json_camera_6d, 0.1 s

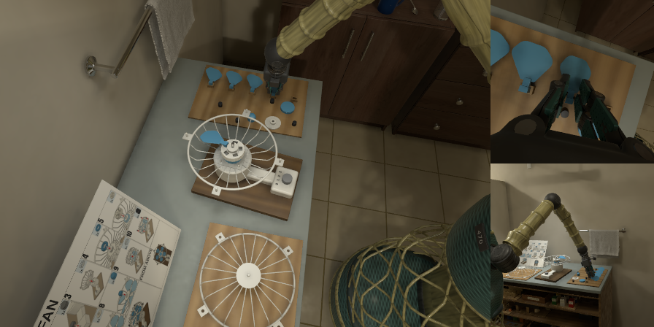R 109 -285 1201, 3 21 98, 98 17 -7, 20. Base. Camera 939, 4 -50 -86
{"arm": {"position": [0.109, -0.285, 1.201], "rotation": [0.180, -0.964, 0.198, 0.983, 0.169, -0.070], "gripper": 0.020}, "base": [0.000, 0.000, 0.000]}

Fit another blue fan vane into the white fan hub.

{"arm": {"position": [0.109, -0.285, 1.201], "rotation": [0.179, -0.964, 0.198, 0.983, 0.169, -0.069], "gripper": 0.000}, "base": [0.000, 0.000, 0.000]}
